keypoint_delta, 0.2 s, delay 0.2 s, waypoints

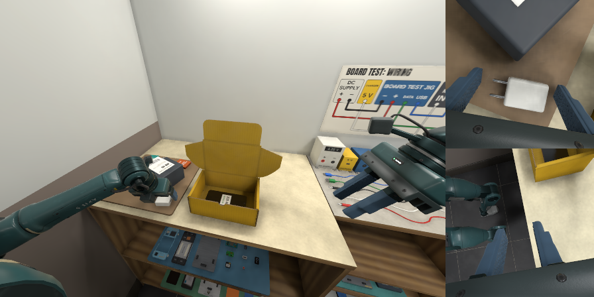R 247 243 200, -49 86 10, 22 1 98, 35. L -230 439 384, 0 92 40, 100 0 -2, 95. Base. Camera 469, 0 51 86, 100 0 0

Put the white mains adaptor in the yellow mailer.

R500500500 L500506500 B499500500
